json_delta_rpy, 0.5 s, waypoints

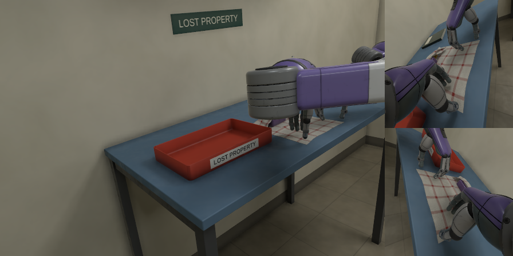R 428 -92 32, 0 1 -100, 70 71 1, 50, tips 15 14 124, 21 79 125, 4 79 125, -12 80 122. L 427 93 32, 0 -1 -100, -71 71 -1, 50, tips 15 -14 124, 21 -79 125, 4 -79 125, -13 -79 122. Base. Camera -60 854 381, 78 -52 -33, -59 -80 -12

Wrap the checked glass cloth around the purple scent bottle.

{"right": {"position": {"x": 7.4, "y": 0.1, "z": -16.5}, "rotation": {"roll": -0.2, "pitch": -0.4, "yaw": 0.0}, "thumb": {"thumb_x": 0.1, "thumb_y": -0.2, "thumb_z": 0.0}, "index": {"index_x": 0.0, "index_y": 0.1, "index_z": 0.0}, "middle": {"middle_x": 0.0, "middle_y": 0.1, "middle_z": 0.0}, "ring": {"ring_x": 0.0, "ring_y": 0.2, "ring_z": 0.0}}, "left": {"position": {"x": 4.5, "y": -1.7, "z": -17.2}, "rotation": {"roll": 0.5, "pitch": -0.2, "yaw": 0.1}, "thumb": {"thumb_x": 0.1, "thumb_y": 0.2, "thumb_z": 0.0}, "index": {"index_x": 0.0, "index_y": -0.2, "index_z": 0.0}, "middle": {"middle_x": 0.0, "middle_y": -0.1, "middle_z": 0.0}, "ring": {"ring_x": 0.0, "ring_y": -0.2, "ring_z": 0.0}}, "base": {"forward": 0.1, "left": 0.2, "turn_left": 0.0}}
